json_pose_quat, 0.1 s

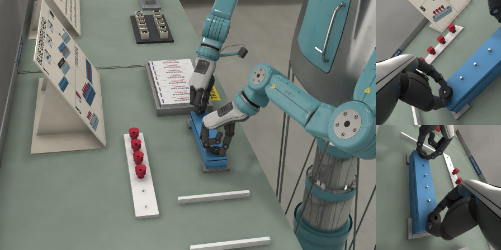R 365 -134 59, 0 0 -100, 62 79 0, 11, tips 15 29 124, 16 65 125, 6 45 62. L 365 61 57, 0 1 -100, -100 10 0, 6, tips 8 -33 125, 25 -63 126, 6 -43 70. Base. Camera 645 1083 805, -17 -82 -54, -98 18 3
{"right": {"position": [0.365, -0.134, 0.059], "rotation": [0.000, -0.327, -0.945, 0.002], "gripper": 0.011, "thumb": [0.015, 0.029, 0.124], "index": [0.016, 0.065, 0.125], "middle": [0.006, 0.045, 0.062]}, "left": {"position": [0.365, 0.061, 0.057], "rotation": [0.004, -0.672, 0.740, 0.002], "gripper": 0.006, "thumb": [0.008, -0.033, 0.125], "index": [0.025, -0.063, 0.126], "middle": [0.006, -0.043, 0.070]}, "base": [0.000, 0.000, 0.000]}

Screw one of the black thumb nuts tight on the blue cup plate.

{"right": {"position": [0.365, -0.134, 0.058], "gripper": 0.000, "thumb": [0.016, 0.040, 0.121], "index": [0.017, 0.052, 0.121]}, "left": {"position": [0.364, 0.058, 0.057], "rotation": [0.002, -0.669, 0.743, 0.001], "gripper": 0.000, "thumb": [0.004, -0.043, 0.123], "index": [0.026, -0.052, 0.123]}}
